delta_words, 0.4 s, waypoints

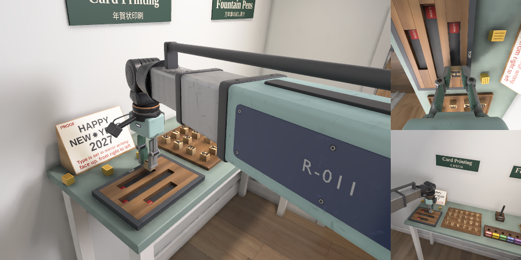R -105 384 583, 0 100 0, -78 0 62, 23. Base. Camera 434, 2 44 90, 100 -5 0

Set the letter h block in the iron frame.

R right 2 down 17 away 2 tipaway 0 close 22 B500500500
